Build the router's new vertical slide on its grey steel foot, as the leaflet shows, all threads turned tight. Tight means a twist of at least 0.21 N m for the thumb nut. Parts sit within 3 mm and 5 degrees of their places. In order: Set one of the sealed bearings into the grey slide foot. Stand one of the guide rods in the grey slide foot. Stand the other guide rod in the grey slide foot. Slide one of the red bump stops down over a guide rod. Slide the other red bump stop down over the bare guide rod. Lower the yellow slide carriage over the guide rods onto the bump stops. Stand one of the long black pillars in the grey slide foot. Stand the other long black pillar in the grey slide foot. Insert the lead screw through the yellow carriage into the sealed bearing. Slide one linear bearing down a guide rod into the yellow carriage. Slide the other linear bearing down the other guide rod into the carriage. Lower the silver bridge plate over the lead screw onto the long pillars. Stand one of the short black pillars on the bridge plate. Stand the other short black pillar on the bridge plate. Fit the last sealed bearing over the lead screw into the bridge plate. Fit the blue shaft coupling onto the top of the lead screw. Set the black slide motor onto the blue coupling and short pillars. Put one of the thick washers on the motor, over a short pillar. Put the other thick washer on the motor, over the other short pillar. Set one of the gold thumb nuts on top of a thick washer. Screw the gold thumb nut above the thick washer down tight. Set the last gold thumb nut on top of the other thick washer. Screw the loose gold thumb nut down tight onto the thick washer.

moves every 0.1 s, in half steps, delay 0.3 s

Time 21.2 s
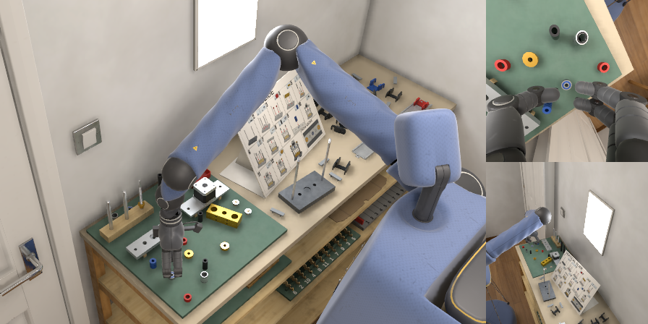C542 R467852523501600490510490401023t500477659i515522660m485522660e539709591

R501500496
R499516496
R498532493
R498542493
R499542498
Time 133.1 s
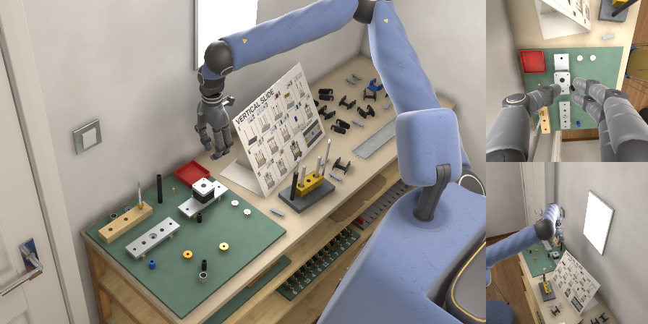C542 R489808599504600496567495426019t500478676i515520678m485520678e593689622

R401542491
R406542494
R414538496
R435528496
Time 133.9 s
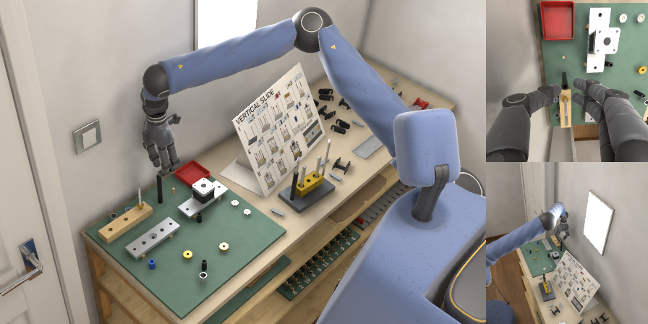C542 R451824597503600497567496426019t500478676i515520678m485520678e556704607

hold
hold
hold
R499520498
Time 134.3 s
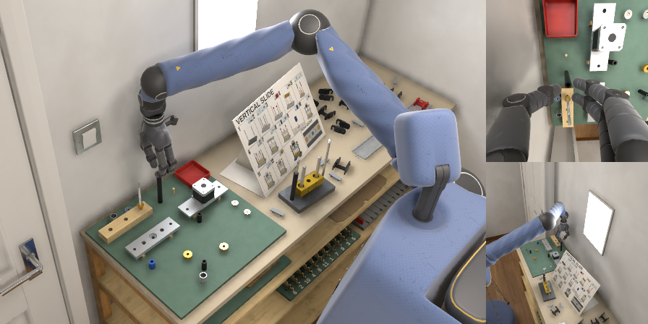C542 R450825597502600498567497426019t500478676i515520678m485520678e554705606

R499542498501498502500
R501558498e487534509
R501558498
R501548496
R501534496
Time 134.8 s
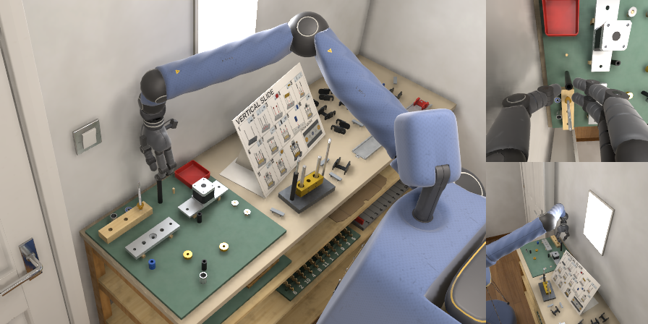C542 R449830597502600498567497426019t500478676i515520678m485520678e554708607

R501512496
R501502496
hold
hold
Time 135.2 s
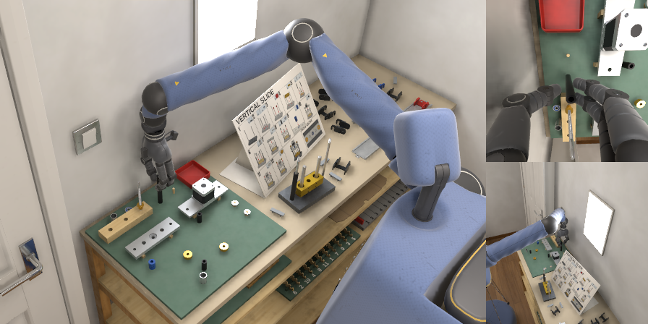C542 R449840597502600498567498426019t500478676i515520678m485520678e552713608

Rt500504500i500495500m500495500
hold
Rt500504500i500495500m500495500
Rt500504500i500495500m500495500
Rt500504500i500495500m500495500
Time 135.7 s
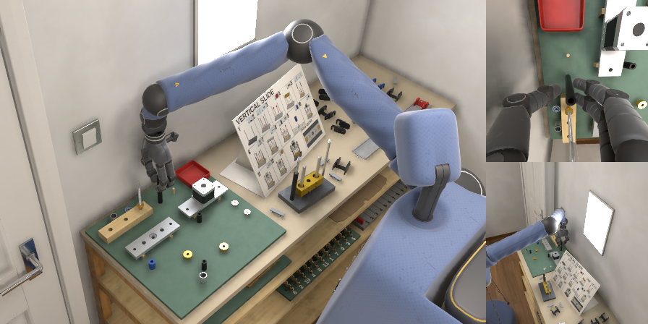C542 R449841597501600498567498426018t500479676i515519678m485519678e552714609

Rt500504500i500495500m500495500
Rt500504500i500494500m500495500
Rt500501500i500499500m500499500
Rt500503499i500498499m500497499
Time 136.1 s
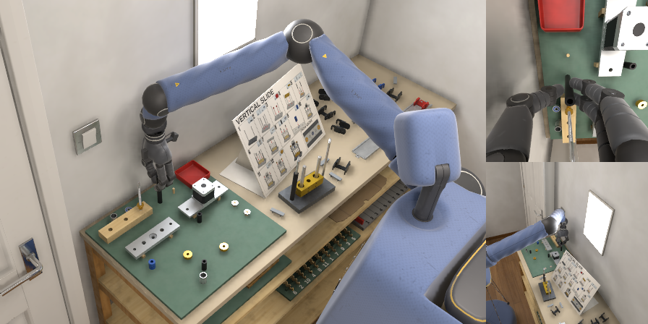C542 R449841597501600498567498426007t500484676i515513678m485513678e552714609

Rt500504498i500497498m500496498
hold
Rt500505498i500496498m500495498
hold
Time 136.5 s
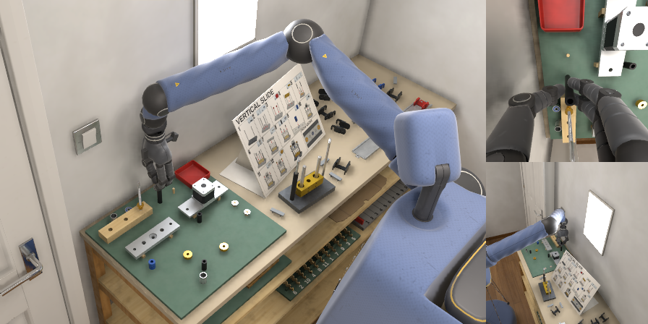C542 R449841597501600498567498426003t500485677i515510679m485511679e552714609

hold
R501476498
R502452499
R515428500
R529418501
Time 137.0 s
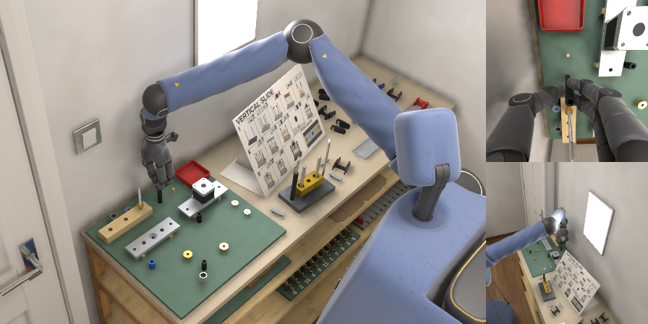C542 R449841597501600498567498426001t500486676i515509678m485511678e552714609

R552420507e548448513
R575430513
R588440519
R594450520
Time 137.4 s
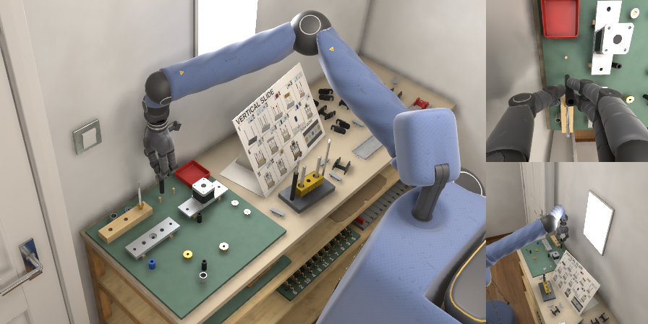C542 R452828598501600498567498426001t500486676i515509677m485511678e557706609

R598458519
R599460517e587470531
R601462518
R600462520
